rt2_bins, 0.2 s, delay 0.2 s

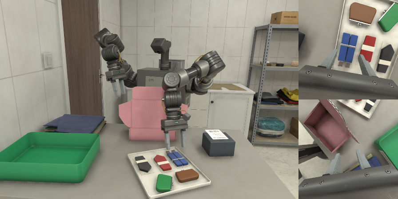R 528 -71 251, 2 26 -97, 100 -8 0, 46. L 626 270 68, 19 18 -97, 69 -72 0, 63. Base. Camera 1455 500 504, -89 -39 -26, -40 91 2

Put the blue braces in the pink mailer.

0 128 128 128 128 128 128 149 128 128 120 128 128 128 108 128 128 128
